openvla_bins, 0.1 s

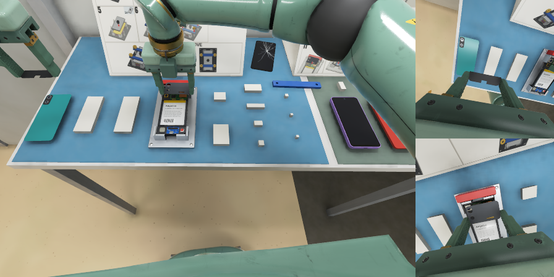R -82 -131 516, 1 51 86, 100 1 -1, 68. L -356 -142 402, 0 51 86, 100 -2 1, 67. Base. Camera 1257, 0 -51 -86

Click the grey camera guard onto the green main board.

127 128 128 127 127 128 146 128 128 128 128 128 128 147 128 128 128
